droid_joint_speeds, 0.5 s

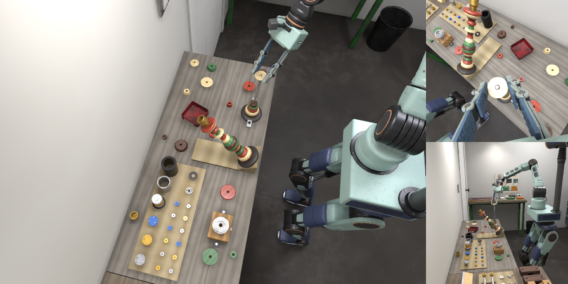R joints 102 46 76 113 -16 51 -76, 417 -199 270, 32 42 -85, 79 -61 -1, 39. Torso joints 403. Base. Camera 443 466 1077, 9 -42 -91, -97 -23 1

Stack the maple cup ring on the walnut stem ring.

[-0.20, 0.23, -0.36, 0.09, -0.21, -0.34, -0.04, 0.79, 0.000, 0.000, 0.000, 0.000]
